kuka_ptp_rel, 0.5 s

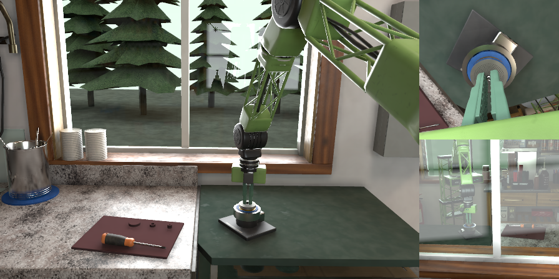R joints 17 59 92 0 30 -154, 902 -257 85, 0 0 -100, -68 -74 0, 8. Torso joints 885. Base. Camera 69 490 581, 79 -56 -24, -57 -82 1

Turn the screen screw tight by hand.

PTP_REL {A1 0.03, A2 -0.04, A3 0.03, A4 0.24, A5 0.00, A6 43.23}
GRIP(0.5)
